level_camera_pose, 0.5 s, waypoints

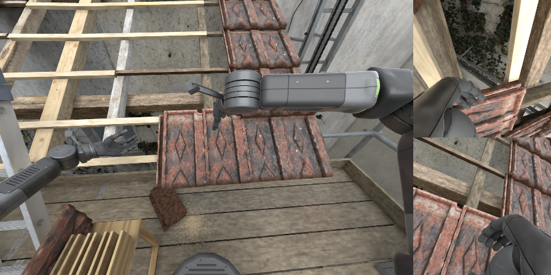R 31 281 405, -20 96 21, 16 -19 97, 50, tips 15 14 124, 21 79 125, 4 79 125, -13 80 122, -27 82 109. L -351 411 475, 82 -27 50, 0 -88 -48, 68, tips 15 -5 124, 21 -89 125, 4 -88 125, -12 -89 122, -27 -87 110. Base. Head 0 40. Camera 1401, 0 67 74, 100 0 0
R508570351480596521516481597050t500500500i500500500m500500500r500500500l500500500 L412603369582473550500412452068t500500500i500500500m500500500r500500500l500500500 B500500500 E500500

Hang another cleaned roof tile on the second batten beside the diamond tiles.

R507570351480596522515481597050 Li500499500l499496499 B503501566
